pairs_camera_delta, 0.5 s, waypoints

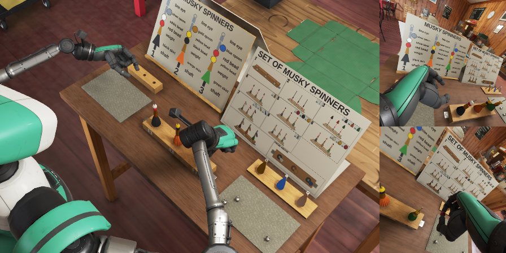R 81 71 1226, -1 60 80, 75 -53 40, 2, tips 18 34 106, 19 58 108, 7 44 64, -10 42 57, -22 41 53. L -195 -187 1398, 67 73 8, -62 62 -47, 14, tips 15 -27 124, 15 -68 126, 6 -43 74, -10 -40 66, -21 -39 60. Base. Camera 1181, 1 -60 -80

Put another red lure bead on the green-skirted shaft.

R: position x=-31 y=-22 z=+15 rotation rx=-0.1 ry=-1.4 rz=-2.1 grip=-2 thumb thumb_x=+0 thumb_y=+2 thumb_z=-1 index index_x=+1 index_y=-4 index_z=-2 middle middle_x=+0 middle_y=+0 middle_z=+0 ring ring_x=+0 ring_y=+0 ring_z=+0 little little_x=+0 little_y=+0 little_z=+0 | L: position x=+0 y=+0 z=+0 grip=-1 thumb thumb_x=+0 thumb_y=+0 thumb_z=+0 index index_x=+0 index_y=+1 index_z=+0 middle middle_x=+0 middle_y=+0 middle_z=+0 ring ring_x=+0 ring_y=+0 ring_z=+0 little little_x=+0 little_y=+0 little_z=+0 | base forward=+0 left=+0 turn_left=+0.0
